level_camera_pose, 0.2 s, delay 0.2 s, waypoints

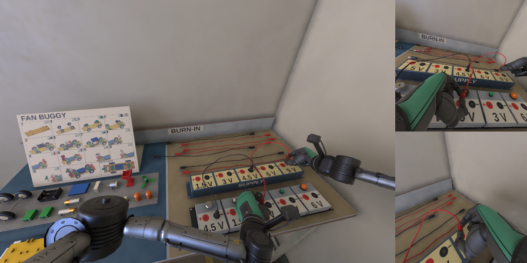R 378 455 418, -46 77 44, 70 1 71, 1, tips 18 34 107, 18 57 109, 7 45 62, -10 43 56, -22 42 51. L 216 479 242, 68 66 32, 42 1 -91, 2, tips 18 -34 107, 18 -57 109, 6 -46 62, -10 -44 55, -23 -42 50. Base. Head 0 31. Camera 542, 0 59 80, 100 0 0
R594614354454577544570501571001t500500500i500500500m500500500r500500500l500500500 L554620311568566532542501409002t500500500i500500500m500500500r500500500l500500500 B500500500 E500500

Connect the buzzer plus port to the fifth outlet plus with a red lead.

R595615355455575548570496571000t501513492i503487492m500500501 L554621312566566535542505410000t501486492i503513492m500500498r499500499
